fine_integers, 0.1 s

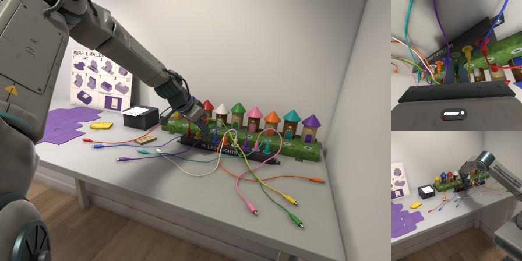R 731 -76 925, 45 -46 -77, 72 70 0, 10. Base. Camera -2 -196 1228, 90 19 -38, 22 -98 3
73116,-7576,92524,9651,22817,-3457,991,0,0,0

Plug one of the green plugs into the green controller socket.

73077,-7602,92485,9665,22831,-3452,21,-5,-1,-1
